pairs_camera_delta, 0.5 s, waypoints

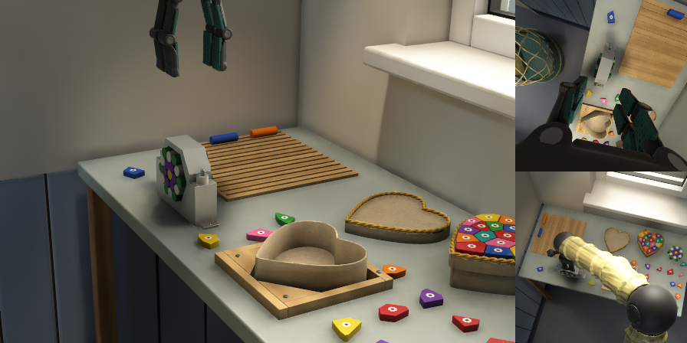R -89 -152 1149, -1 93 37, 88 -17 45, 56. Camera 1295, 1 -94 -35

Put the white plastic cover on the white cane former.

done
